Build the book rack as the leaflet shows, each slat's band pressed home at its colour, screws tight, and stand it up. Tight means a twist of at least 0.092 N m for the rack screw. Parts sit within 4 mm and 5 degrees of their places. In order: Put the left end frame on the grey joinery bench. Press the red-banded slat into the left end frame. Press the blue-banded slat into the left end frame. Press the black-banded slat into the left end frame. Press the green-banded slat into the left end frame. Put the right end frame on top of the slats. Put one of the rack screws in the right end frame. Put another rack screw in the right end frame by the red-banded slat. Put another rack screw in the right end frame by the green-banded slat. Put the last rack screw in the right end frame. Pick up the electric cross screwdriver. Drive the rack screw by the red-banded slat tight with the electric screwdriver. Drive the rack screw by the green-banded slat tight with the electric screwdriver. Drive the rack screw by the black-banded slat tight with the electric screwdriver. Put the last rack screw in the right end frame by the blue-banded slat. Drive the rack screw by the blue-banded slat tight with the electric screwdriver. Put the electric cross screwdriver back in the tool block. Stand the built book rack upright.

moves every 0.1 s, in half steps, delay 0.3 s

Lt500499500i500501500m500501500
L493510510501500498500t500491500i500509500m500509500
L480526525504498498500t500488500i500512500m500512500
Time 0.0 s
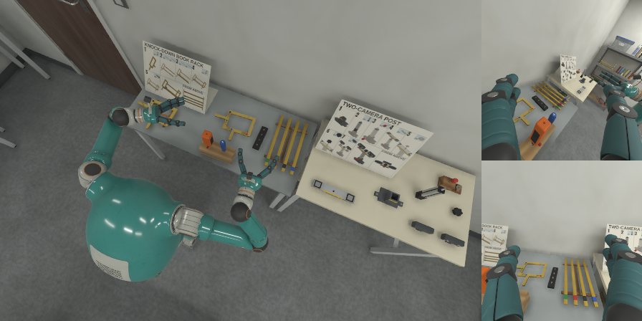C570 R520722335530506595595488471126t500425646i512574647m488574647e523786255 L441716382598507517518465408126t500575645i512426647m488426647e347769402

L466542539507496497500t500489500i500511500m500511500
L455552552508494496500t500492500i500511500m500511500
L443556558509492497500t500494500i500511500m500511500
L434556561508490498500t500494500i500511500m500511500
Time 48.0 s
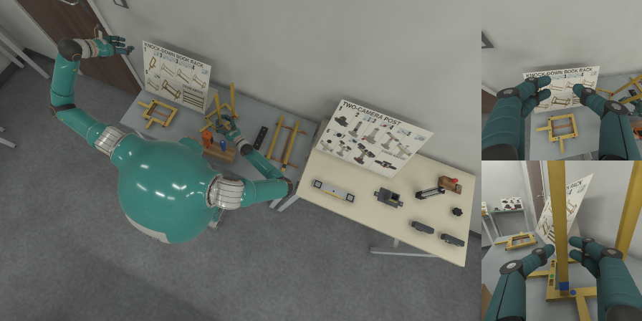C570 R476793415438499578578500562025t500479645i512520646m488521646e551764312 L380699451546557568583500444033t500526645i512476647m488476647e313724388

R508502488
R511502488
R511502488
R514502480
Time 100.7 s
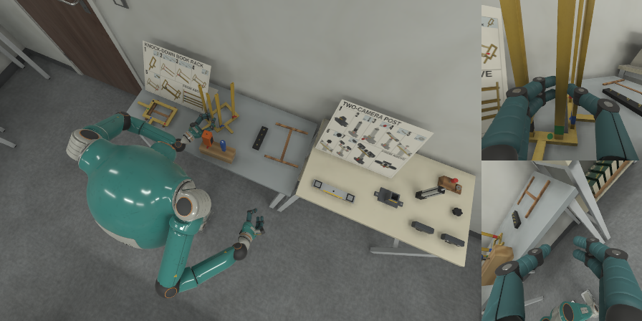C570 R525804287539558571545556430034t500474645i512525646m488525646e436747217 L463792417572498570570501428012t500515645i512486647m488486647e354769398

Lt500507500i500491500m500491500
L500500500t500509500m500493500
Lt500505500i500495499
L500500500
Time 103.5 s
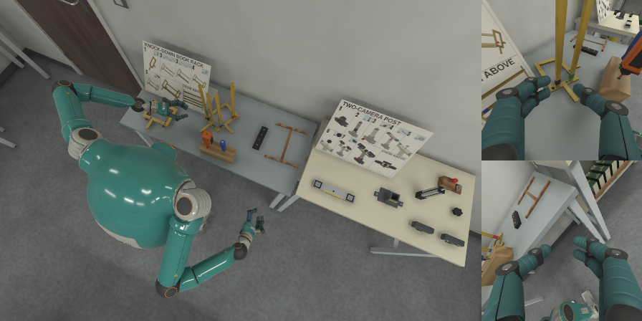C570 R525804287539558571545556430034t500474645i512525646m488525646e436747217 L425785424588546509512498401034t500526645i512475646m488475647e311722408

L454490503504524529500
L461490500506522531500
L468492497507520532500
L472494498509516533500
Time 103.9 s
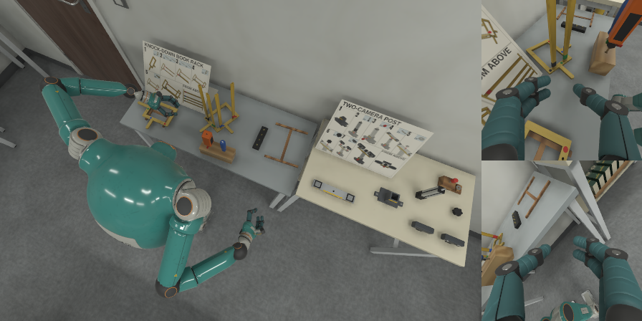C570 R525804287539558571545556430034t500474645i512525646m488525646e436747217 L413782425578563493492499400034t500526645i512475646m488475647e306713406

L476496496511514534500
L479500495512514532500
L479504495513512533500
L472512498513510533500
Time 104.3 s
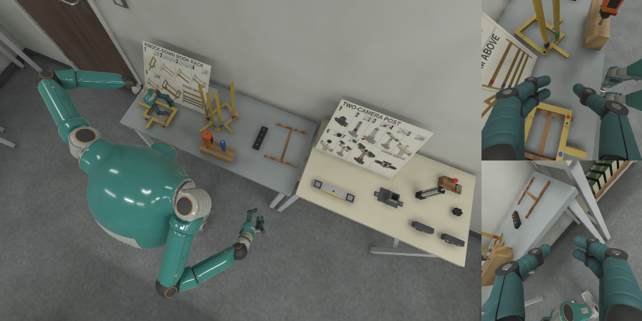C570 R525804287539558571545556430034t500474645i512525646m488525646e436747217 L405781424559580488478501402034t500526645i512475646m488475647e307704407

L464524499515510535500
L452538503515508535500
L440548510513508533500
L427552515509508533500
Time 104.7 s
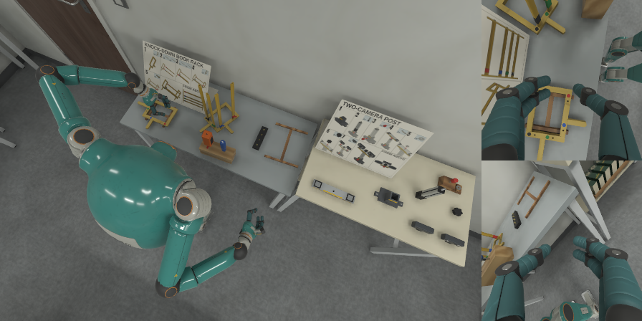C570 R525804287539558571545556430034t500474645i512525646m488525646e436747217 L399783424536593492469504405034t500526645i512475646m488475647e312700409

L422550519505506532500
L438548516502504526500
L459548511500504517500
L479546505e513516509
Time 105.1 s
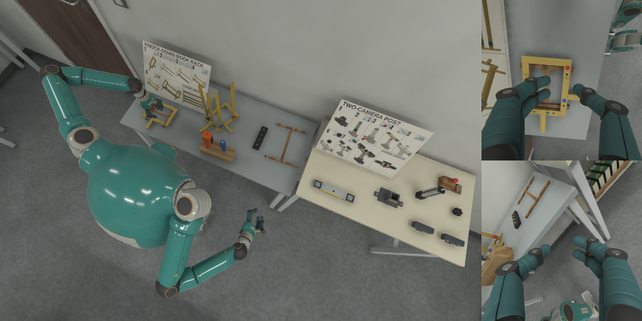C570 R525804287539558571545556430034t500474645i512525646m488525646e436747217 L384794426511599499462503407034t500526645i512475646m488475647e314701411

L494542501
L500524500502500501500
hold
hold
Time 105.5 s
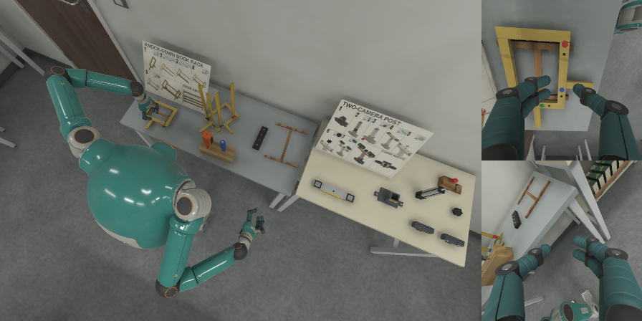C570 R525804287539558571545556430034t500474645i512525646m488525646e436747217 L376804428500600499460499408034t500526645i512475646m488475647e315704412

hold
hold
L506518495t500499500i500501500m500502499
L512534489501502498500t500492498i500506499m500507498
L511536491t500498500i500502500m500503500
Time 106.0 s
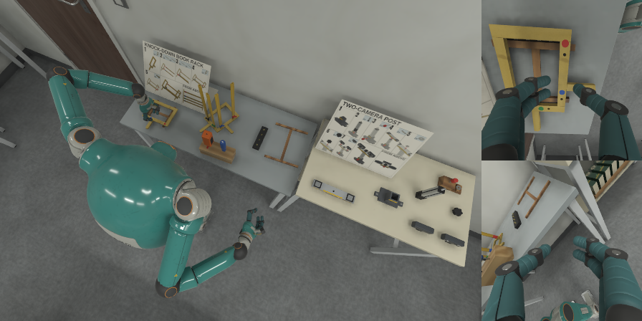C570 R525804287539558571545556430034t500474645i512525646m488525646e436747217 L376806428500600500460500408034t500526645i512475646m488475647e316706413

L508530496t500492498i500507499m500507499
L501528498t500502501i500499501m500498501
L500524500
L500514500
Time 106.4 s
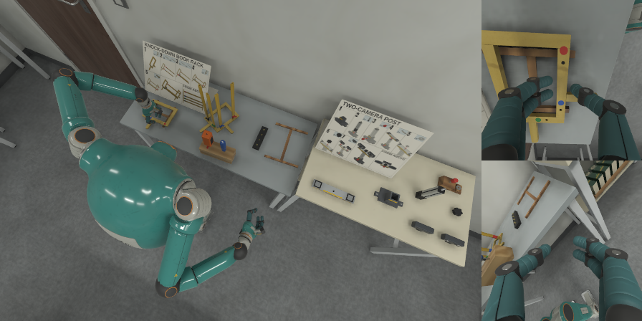C570 R525804287539558571545556430034t500474645i512525646m488525646e436747217 L378813427500600500459500409026t500522644i512478646m488479646e319710414

Li500498500
hold
hold
L500500500t500496500i500505500m500505500
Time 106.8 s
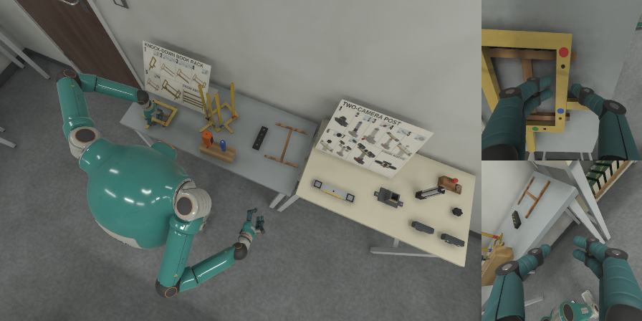C570 R525804287539558571545556430034t500474645i512525646m488525646e436747217 L378817427500600500459500409028t500523645i512478647m488478647e320713415

hold
Lt500496500i500505500m500505500
Lt500496500i500505500m500505500
Lt500496500i500505500m500505500
Lt500496500i500505500m500505500
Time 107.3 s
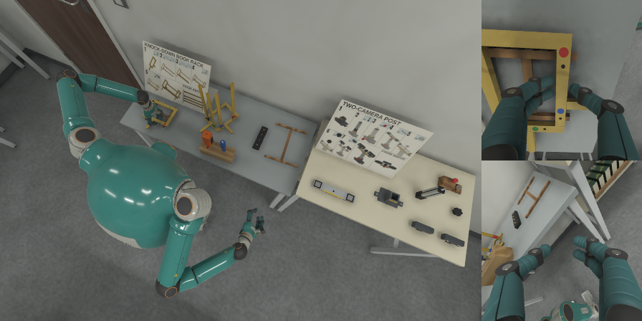C570 R525804287539558571545556430034t500474645i512525646m488525646e436747217 L378817427500600500459500409022t500520645i512481647m488481647e320713415

Lt500501500i500503500m500501500
Lt500488495i500509496m500510496
Lt500476488i500518491m500519491
Lt500467481i500525487m500526487
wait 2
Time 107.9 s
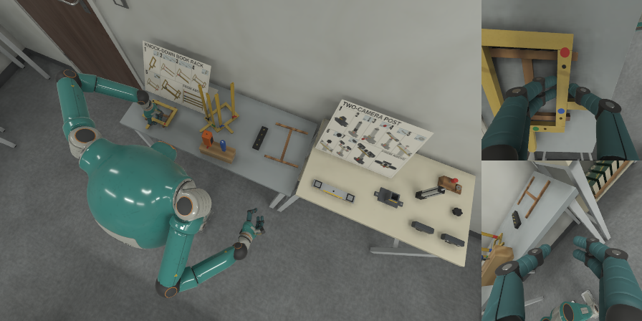C570 R525804287539558571545556430034t500474645i512525646m488525646e436747217 L378817427500600500459500409013t500517645i512486646m488486646e320713415

L500476500
L500450500
L500438500
L498432499501502503500e488458492
L497420501504504505500e488450489
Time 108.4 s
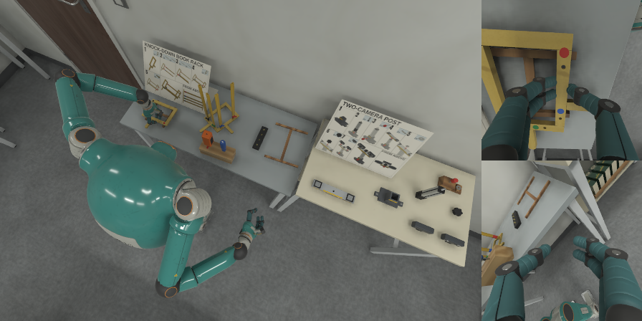C570 R525804287539558571545556430034t500474645i512525646m488525646e436747217 L378813427500600500459500409011t500515644i512487646m488487646e319712414

L494406501504508508500
L494400501506508509500
L496396499504506508500
L497392498504506508500
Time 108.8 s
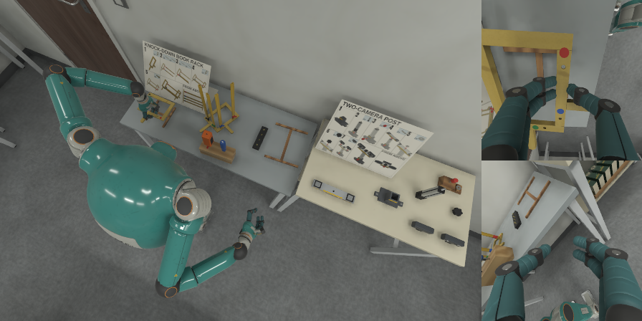C570 R525804287539558571545556430034t500474645i512525646m488525646e436747217 L377796427498600502457501410011t500515644i512487646m488486646e316702412

L498394499504504505500
L498392499502502504500
L498394499e494456481
L500392500
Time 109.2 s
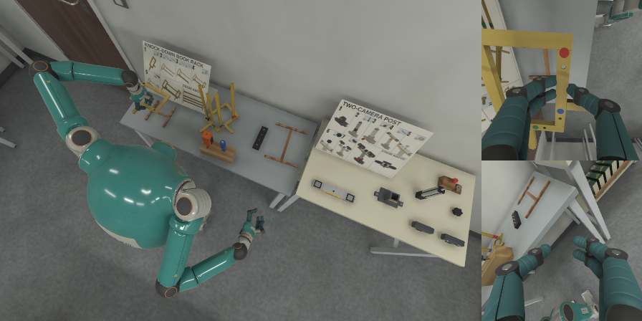C570 R525804287539558571545556430034t500474645i512525646m488525646e436747217 L376773427493600506453502412011t500515644i512487646m488486646e312692408

L502394501
L503394502500498500500
L503392502498496499500
L505392503497494498500
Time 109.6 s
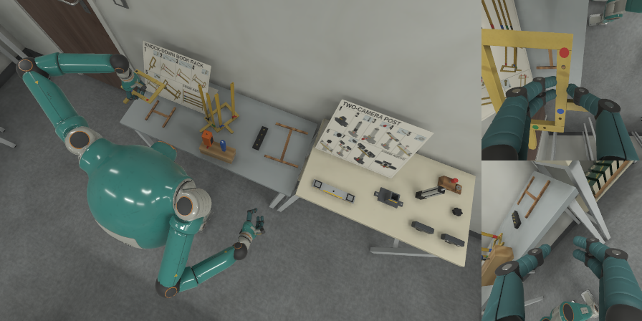C570 R525804287539558571545556430034t500474645i512525646m488525646e436747217 L376749426492599507452502412011t500515644i512487646m488486646e310683403

L505396503496494495500
L505404503495494494500e508470491
L503414502495494494500e513472495
L502432501495494494500
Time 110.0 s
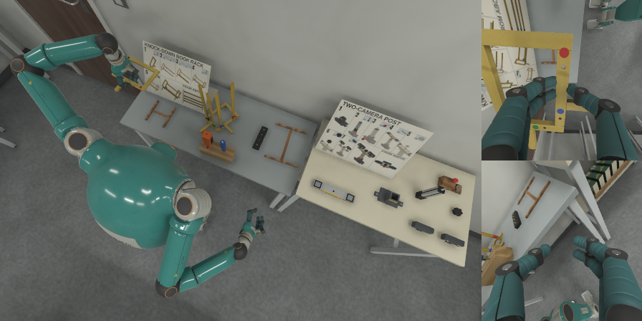C570 R525804287539558571545556430034t500474645i512525646m488525646e436747217 L377725427494600505455502411011t500515644i512487646m488486646e310677401

L502452501495496494500
L500472500
hold
hold
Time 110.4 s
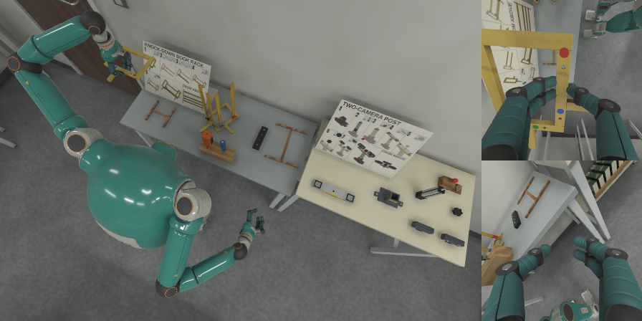C570 R525804287539558571545556430034t500474645i512525646m488525646e436747217 L378708427500600500459500409011t500515644i512487646m488486646e312672400

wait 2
B500497499
B501494498
B501491497
B501488496
